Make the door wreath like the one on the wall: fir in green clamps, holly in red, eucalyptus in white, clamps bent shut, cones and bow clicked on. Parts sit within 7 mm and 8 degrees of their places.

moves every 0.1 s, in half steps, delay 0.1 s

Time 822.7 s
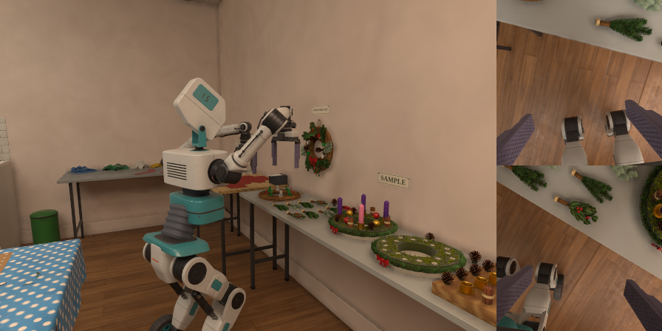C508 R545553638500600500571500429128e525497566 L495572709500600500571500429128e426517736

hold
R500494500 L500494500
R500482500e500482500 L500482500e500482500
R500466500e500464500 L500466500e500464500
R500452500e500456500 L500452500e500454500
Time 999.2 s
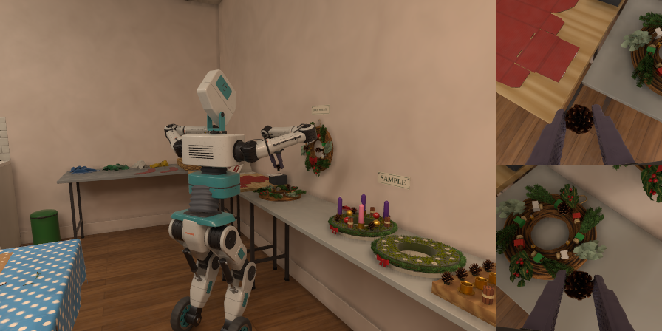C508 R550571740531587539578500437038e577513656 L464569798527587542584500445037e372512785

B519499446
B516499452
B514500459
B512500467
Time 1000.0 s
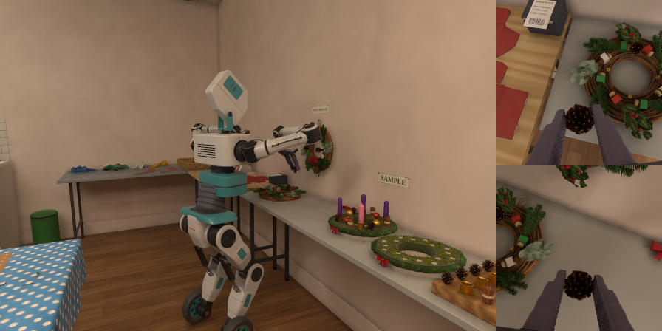C508 R571571722540587530560500420038e577513634 L502569799537587534568500426037e410512809

hold
hold
hold
L502502501
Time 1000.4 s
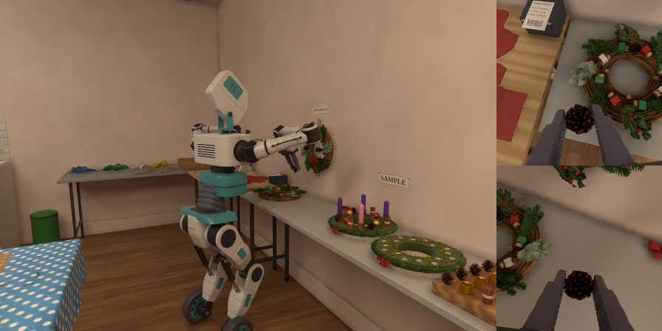C508 R572570722540587530560500420038e577513633 L503569799537587534567500426037e410512810

L515512504500496500500
L532524507500490500500
L558544513499482502500
L578562519499476502500
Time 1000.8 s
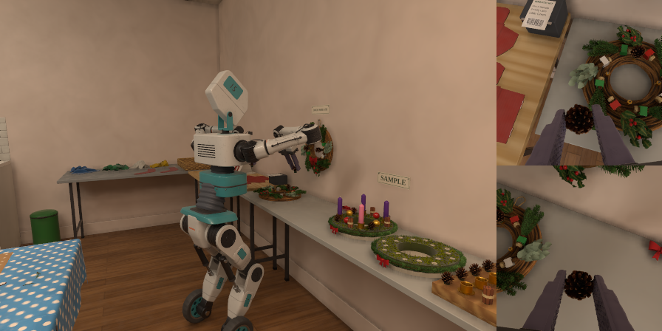C508 R572570722540587530560500420038e577513633 L508573800535587536571500430037e415512810

L590574523500472500500
L595574523500470497500
L598574523500470497500
L596576522502472497500e616532469
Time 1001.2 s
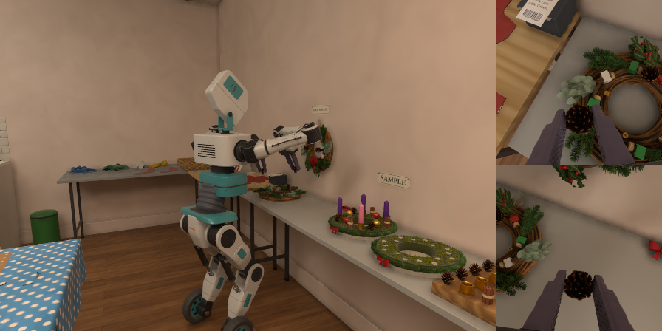C508 R572570722540587530560500420038e577513633 L527589805525588541585501447037e440515810

L587580520502476497500e604542465
L576580519502482497500
L550568513502490497500
L527546508
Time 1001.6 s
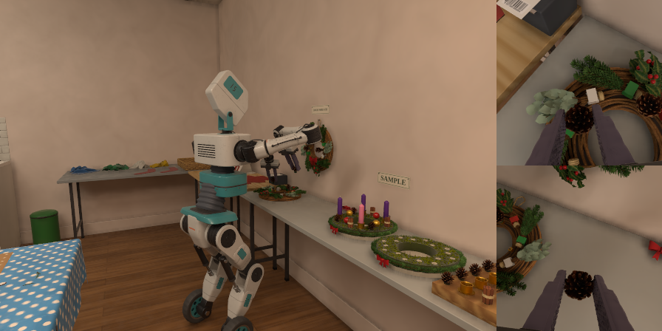C508 R572570722540587530560500420038e577513633 L545606809518587546592501462037e463524802

L510522503
hold
hold
L499500502
hold
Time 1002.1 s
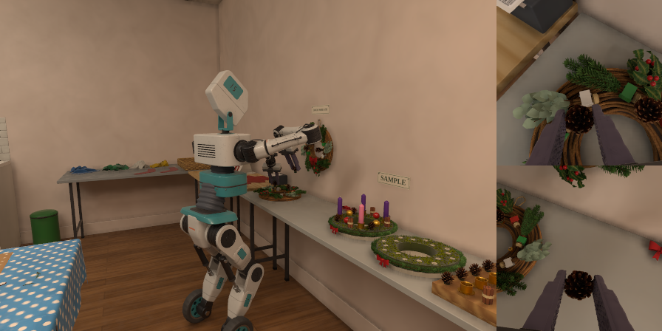C508 R572570722540587530560500420038e577513633 L547610810519586547592500462037e466528801

hold
L500508500
L500514500
L500516500
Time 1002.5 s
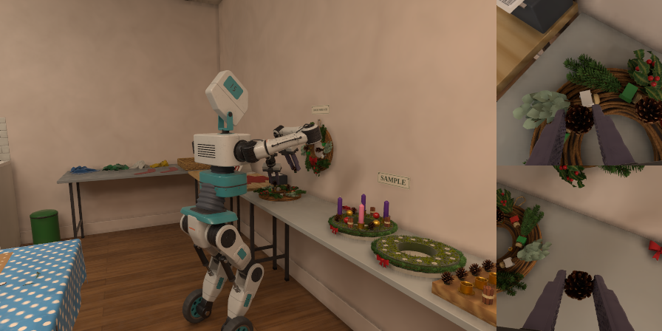C508 R572570722540587530560500420038e577513633 L547611810519586547592500462037e466529801

L500512500
L500512500
L500512500
L500508500
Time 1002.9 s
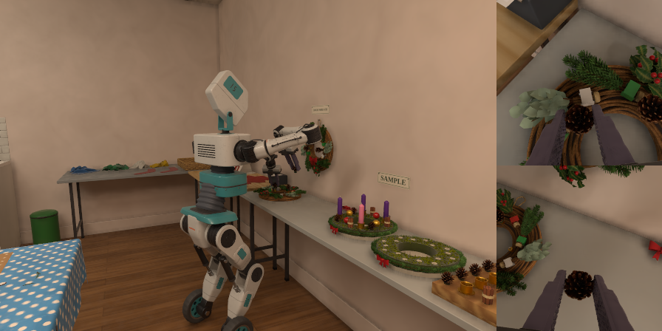C508 R572570722540587530560500420038e577513633 L547613810519586547592500462037e467530801

L500504500
hold
hold
L500512500
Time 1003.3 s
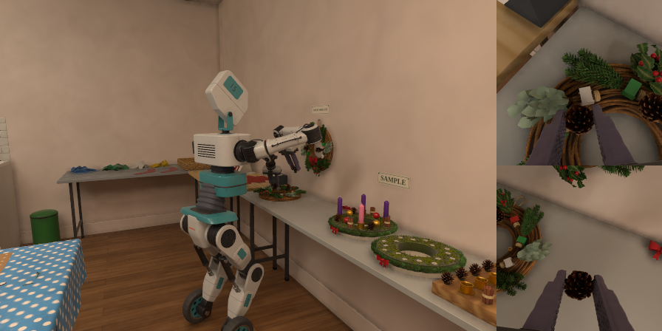C508 R572570722540587530560500420038e577513633 L547615810519586547592500462037e467531801

L500524500
L500528500
L500538500
L498538499496500502500
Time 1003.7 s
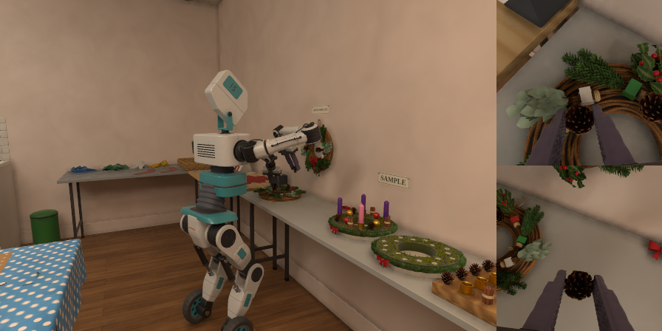C508 R571570721540586530560500420038e577513633 L547616810520586548593500462037e467532800

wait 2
L498528499
L500526500
L500516500
L500504500496500502510
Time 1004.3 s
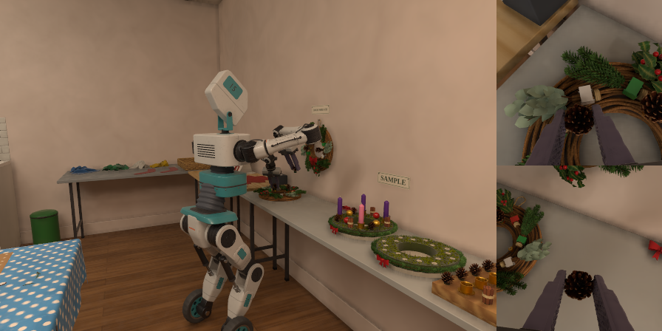C508 R571570721540586530560500420038e577513633 L547617810520586548593500462037e468533800

L501502498496500502507
hold
L500500500
L498496499500500500500
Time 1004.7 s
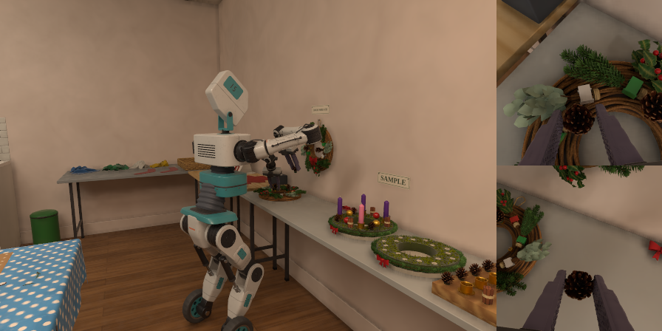C508 R572570722540587530560500420038e577513633 L547617810519587546593500462047e467532800

L496484492
R499502502 L492468484
R498508513499494502500 L484440471
R494518531499486502500 L474420471
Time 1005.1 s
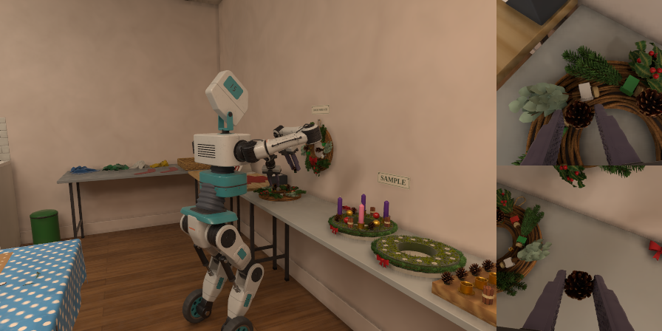C508 R571571722540587530560500420038e577513634 L546612807519587546593500462044e467530801

R490536557496474502500 L457434511
R485550581496464502500 L439460559
R481558596498458503500 L430478587
R480558600500456503500 L429484595
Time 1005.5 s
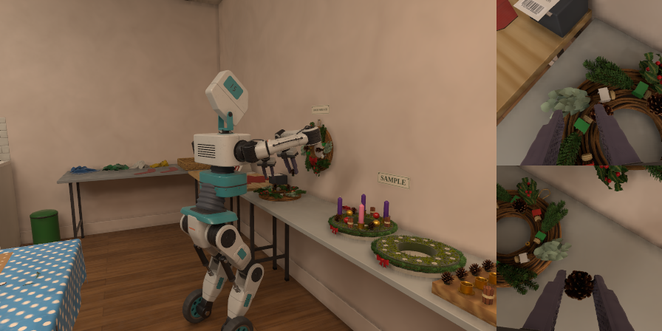C508 R569579736531588535576499435038e579516642 L535600813519587546593500462044e457522806

R480560600502454501500 L431484593
R480560600503454500500e499530564 L432484591e416492519
R480560600506454499500e496530562 L432484594
R481560598507456498500e493540562 L431484593
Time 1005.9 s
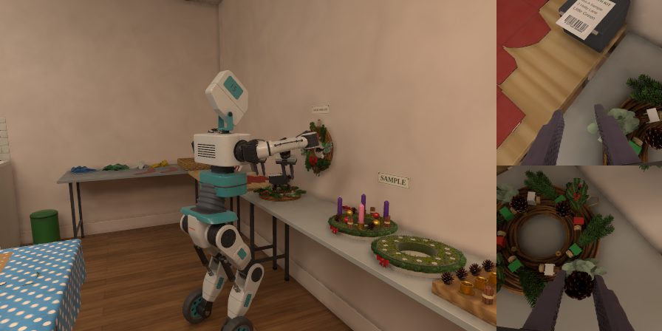C508 R565591755518589542592500460038e579522657 L522597831519587546592500462044e437521812

R483566587507464498500e491548558 L432484591
R486568572506476499500e489544552 L433484593
R491556546503488500500 L433484590
R496540522503496500500 L438486583
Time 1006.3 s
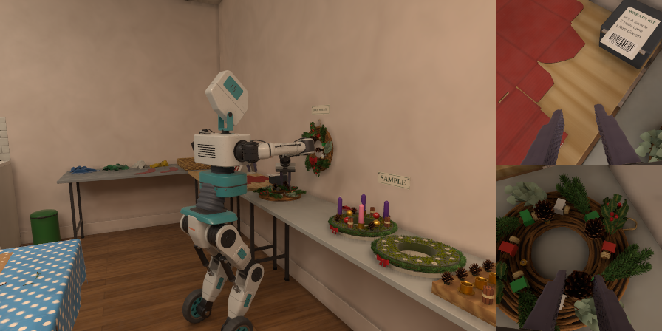C508 R562605774507587549599500485038e577531670 L507593851519587546592500462044e420522813

R498520509 L452488564
L470492540
L486496519
hold
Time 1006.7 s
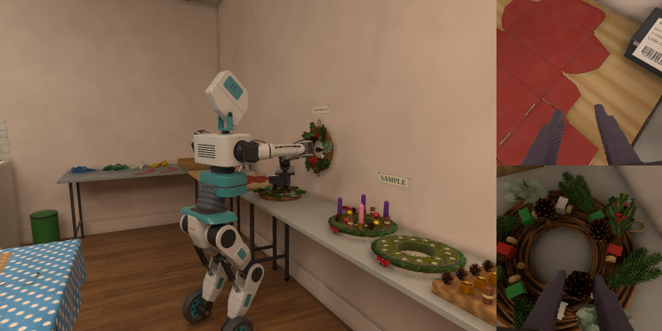C508 R561610777506586550599500487038e576535673 L496590865519587546592500462044e412523812

hold
hold
R502506501
R502514501
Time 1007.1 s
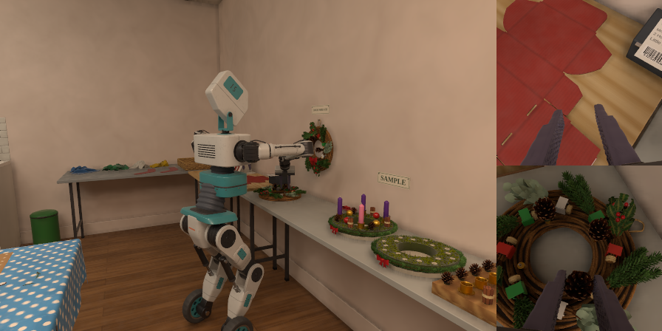C508 R561610777506586550599500487038e576535673 L496590866519587546593500462044e412524812

R500516500
R500514500
R500514500
R500514500
